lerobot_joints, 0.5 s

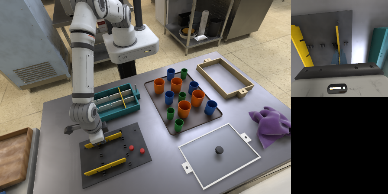R joints 26 58 76 0 46 64, 645 -285 32, 0 0 -100, -100 0 0, 3. Torso joints 493. Base. Camera 990 -162 649, -62 17 -76, 35 93 -7
{"j1.pos": 26.0, "j2.pos": 57.7, "j3.pos": 76.5, "j4.pos": -0.1, "j5.pos": 45.8, "j6.pos": 63.9, "grip.pos": 3, "t1.pos": 493.2, "forward.pos": 0.0, "left.pos": 0.0, "turn_left.pos": 0.0}

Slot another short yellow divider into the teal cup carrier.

{"j1.pos": 26.1, "j2.pos": 51.1, "j3.pos": 81.8, "j4.pos": -0.1, "j5.pos": 47.0, "j6.pos": 71.2, "grip.pos": 0, "t1.pos": 493.3, "forward.pos": 0.1, "left.pos": 0.0, "turn_left.pos": 0.0}
